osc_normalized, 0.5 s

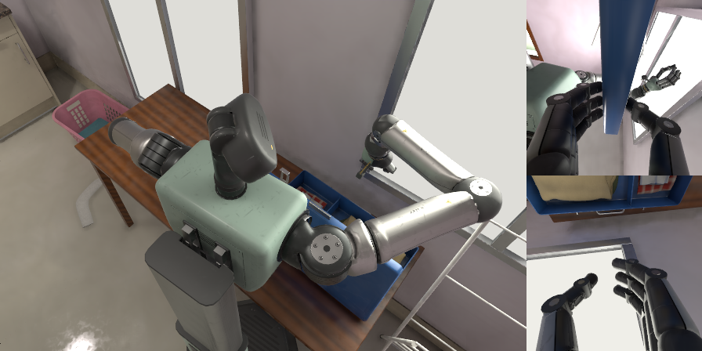R 588 -176 418, 47 2 -88, 8 99 7, 25, tips 0 -34 145, 23 6 145, 0 9 147, -23 4 144. L 326 153 338, -8 -94 34, 99 -13 -10, 30, tips 0 24 145, 23 -23 146, 0 -23 146, -23 -23 146. Base. Camera -304 -334 1452, 49 34 -80, 57 -82 0

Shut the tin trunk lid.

[0.000, 0.000, 0.000, 0.000, 0.000, 0.000, 0.59, 0.000, 0.000, 0.000, 0.000, 0.000, 0.000, 0.000, 0.000, 0.000, 0.000, 0.000, 0.000, 0.252, -0.034, -0.025, 0.031, 0.263, 0.005, 0.52, 0.000, 0.000, 0.000, 0.000, 0.000, 0.000, 0.000, -0.001, -0.001, 0.000, 0.000, 0.000, 0.000, 0.000, 0.000]
